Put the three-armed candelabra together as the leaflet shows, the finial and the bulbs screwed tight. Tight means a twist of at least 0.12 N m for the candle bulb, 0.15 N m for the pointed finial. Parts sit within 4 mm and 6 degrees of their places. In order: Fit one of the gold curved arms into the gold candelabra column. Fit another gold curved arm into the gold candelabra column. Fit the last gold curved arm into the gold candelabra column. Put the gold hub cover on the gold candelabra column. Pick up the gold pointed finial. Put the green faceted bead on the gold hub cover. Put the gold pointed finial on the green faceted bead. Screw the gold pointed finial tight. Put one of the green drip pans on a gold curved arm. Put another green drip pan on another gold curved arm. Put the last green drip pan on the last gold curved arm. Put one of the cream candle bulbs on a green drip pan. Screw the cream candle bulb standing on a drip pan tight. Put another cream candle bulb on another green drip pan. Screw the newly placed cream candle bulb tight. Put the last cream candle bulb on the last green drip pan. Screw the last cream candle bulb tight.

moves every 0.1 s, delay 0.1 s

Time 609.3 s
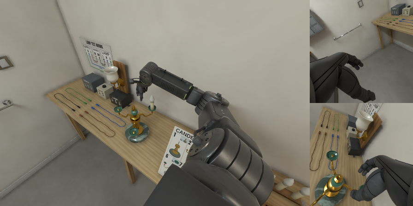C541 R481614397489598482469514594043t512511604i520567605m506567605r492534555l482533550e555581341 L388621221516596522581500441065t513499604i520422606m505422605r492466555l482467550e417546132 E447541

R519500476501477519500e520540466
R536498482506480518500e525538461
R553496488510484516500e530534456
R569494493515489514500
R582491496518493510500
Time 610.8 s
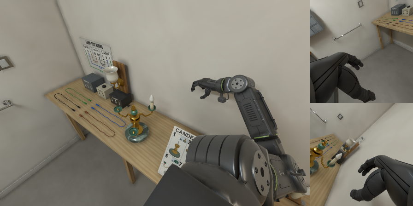C541 R557596383479591535434461564043t512511604i520567605m506567605r492534555l482533550e591597289 L388621221516596522581500441065t513499604i520422606m505422605r492466555l482467550e417547132 E447541

R510494497
hold
hold
hold
hold
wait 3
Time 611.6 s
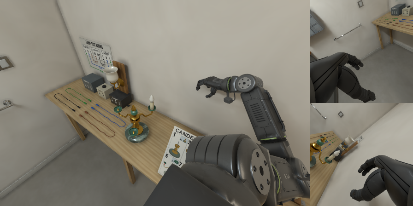C541 R561594382483591538433461563043t512511604i520567605m506567605r492534555l482533550e593596286 L388621221516596522581500441065t513499604i520422606m505422605r492466555l482467550e417547132 E447541

R506503496500502500500
R513506491499504500500
R524510484498506500500
R534514478497508500500
R545519471496511499500
R553522466495514499500
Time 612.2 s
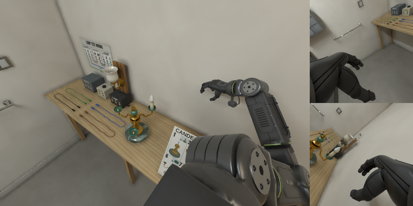C541 R567597378485591538436462567043t512511604i520567605m506567605r492534555l482533550e593597281 L388621221516596522581500441065t513499604i520422606m505422605r492466555l482467550e417547132 E447541

R558525462494516499500
R561527459493518499500
R562529457492520500500
R561530456492521500500
R559531454491523500500
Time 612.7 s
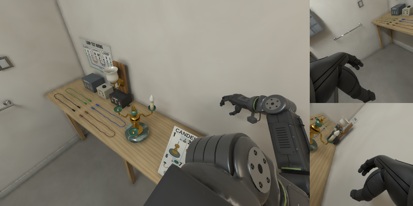C541 R590607363494594533453468582043t512511604i520567605m506567605r492534555l482533550e591599264 L388621222516596522581500441065t513499604i520422606m505422605r492466555l482467550e417547132 E447541

R557532454491524501500
R555532454491524501500
R553532456492523501500
R551532458492522501500e487506482
R548533461493521502500e486511490
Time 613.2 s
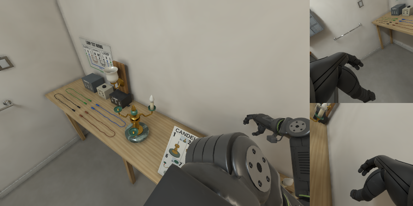C541 R614620345501597523482478596043t512511604i520567605m506567605r492534555l482533550e587599250 L388621222516596522581500441065t513499604i520422606m505422605r492466555l482467550e417547132 E447541

R545532464493520502500e489510495
R543532466493518502500e493506496
R541531468494517502500
R540530469494516502500
R539529470495516502500
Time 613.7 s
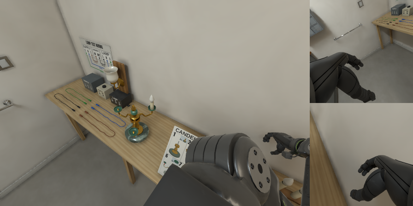C541 R632632330502599513509487599043t512511604i520567605m506567605r492534555l482533550e583601247 L388621222516596522581500441065t513499604i520422606m505422605r492466555l482467550e417547132 E447541

R539529471495516501500
R539529471495515501500
R539529472494515501500
R537527473494515502500
R534525475495514501500
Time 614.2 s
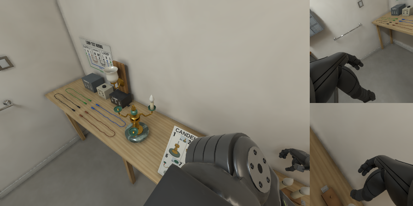C541 R647643318501600507529493596043t512511604i520567605m506567605r492534555l482533550e584600248 L388621222516596522581500441065t513499604i520422606m505422605r492466555l482467550e417547132 E447541

R528521479496511501500
R522516485497508500500
R513510492498505500500
hold
R502501500
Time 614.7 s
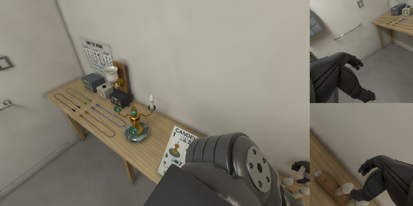C541 R659652309499600501544500590043t512511604i520567605m506567605r492534555l482533550e587599252 L388621222516596522581500441065t513499604i520422606m505422605r492466555l482467550e417547132 E447541

hold
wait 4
R499500502
hold
hold
hold
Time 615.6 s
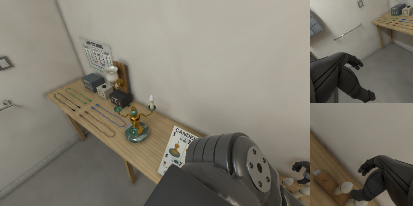C541 R660653309500600500545500589043t512511604i520567605m506567605r492534555l482533550e587599252 L388621222516596522581500441065t513499604i520422606m505422605r492466555l482467550e417547132 E447541

R500500500
hold
R500501500
R501506500
R501512501
R502520501
R501524501500501500500
R501526501
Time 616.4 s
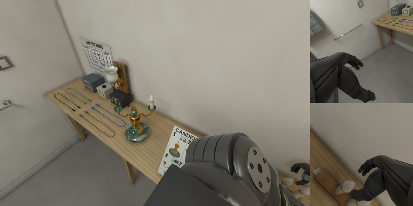C541 R660656309500600500545500589043t512511604i520567605m506567605r492534555l482533550e587599254 L388621222516596522581500441065t513499604i520422606m505422605r492466555l482467550e417547132 E447541

R500526500
R500524500
R499521501
R500518501
R500514500
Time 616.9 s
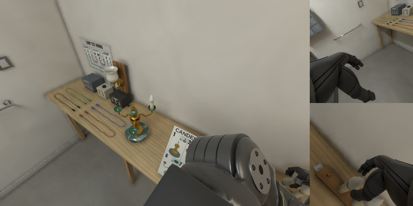C541 R660667309500600500546500589043t512511604i520567605m506567605r492534555l482533550e587601259 L388621222516596522581500441065t513499604i520422606m505422605r492466555l482467550e417547132 E447541

R500509500
hold
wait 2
R499500501t500503500i500497500m500497500
Rt500505500i500495500m500495500
Ri500495500
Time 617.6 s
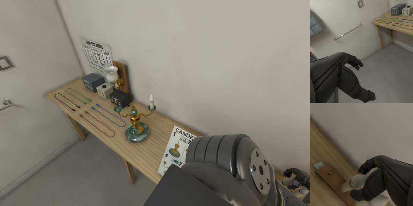C541 R660670309500600500546500589042t512511604i520566605m506567605r492534555l482533550e587602261 L388621222516596522581500441065t513499604i520422606m505422605r492466555l482467550e417547132 E447541

Rt500504500i500495500m500495500
R500500500t500504500i500495500m500495500
Ri500495500m500495500
Rt500503500i500495500m500495500
Rt500501500i500495500m500495500
